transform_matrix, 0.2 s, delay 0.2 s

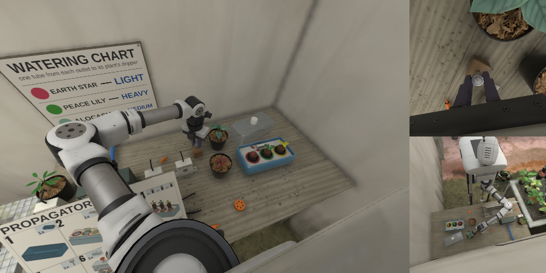R 701 -164 882, 0 -1 -100, -77 -64 0, 21. Base. Camera 244 -28 1465, 62 -24 -74, -36 -93 0
matrix: 0.643 -0.766 0.003 0.701 -0.766 -0.643 -0.005 -0.164 0.006 0.001 -1.000 0.882; gripper: 0.021
base: 0.000 0.000 0.000

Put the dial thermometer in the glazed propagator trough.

matrix: 0.687 -0.727 -0.003 0.699 -0.727 -0.687 -0.003 -0.170 0.000 0.004 -1.000 0.950; gripper: 0.016
